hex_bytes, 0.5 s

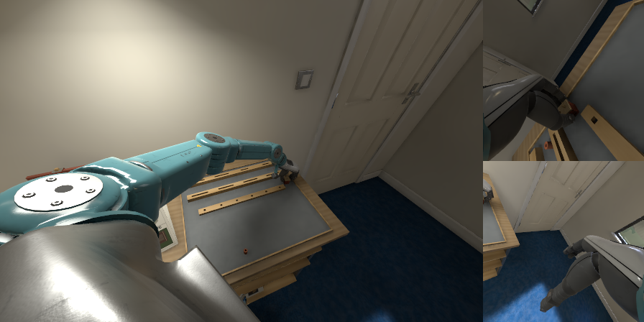R 407 309 59, 0 100 0, 68 0 73, 96, tips 15 -12 123, 21 106 124, 4 106 125. L 216 590 538, -2 99 14, -98 0 -18, 17, tips 15 -30 124, 21 -62 125, 4 -62 126. Base. Head 43 41. Camera 617, 0 66 75, 100 0 0

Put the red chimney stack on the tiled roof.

80080080080080080000080080080080080080080080080078A8DF66F800800800FA2800800800800800800800800800800800800800800
